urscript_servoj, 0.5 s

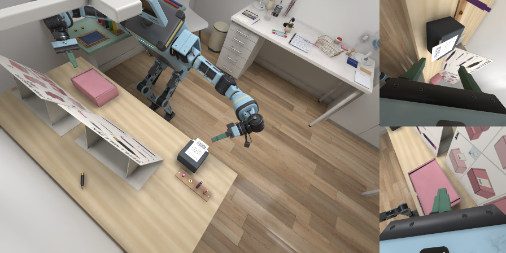R joints 134 45 -82 95 -69 61 -21, 606 -112 160, 24 66 -71, 94 -34 0, 0. L joints 96 84 -35 38 -54 97 34, 452 719 137, 64 -54 -55, 65 -2 76, 81. Torso joints 242. Base. Camera 936 752 878, -51 -20 -84, -58 79 17
servoj([2.3417, 0.7774, -1.4233, 1.6580, -1.2009, 1.0583, -0.3658]) # right
rq_move(255) # right
servoj([1.6821, 1.4735, -0.6070, 0.6664, -0.9496, 1.6959, 0.6006]) # left
rq_move(67) # left
set_torso([0.242])
set_base([0.000, 0.000, 0.0000])

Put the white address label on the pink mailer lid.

servoj([1.5331, 1.4768, -0.6389, 0.7837, -0.8161, 1.5457, 0.5940]) # left
